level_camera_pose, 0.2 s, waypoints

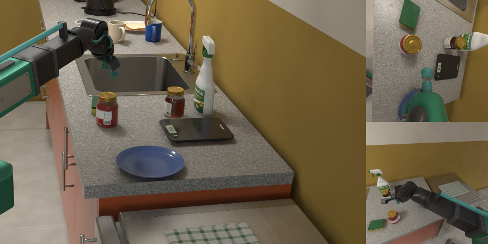R -168 634 1803, 28 83 48, 67 -52 52, 40. Camera 831, 3 40 92, 100 -7 0
R458658701528583548567448552040

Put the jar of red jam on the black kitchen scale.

R452662707519590538568460561040
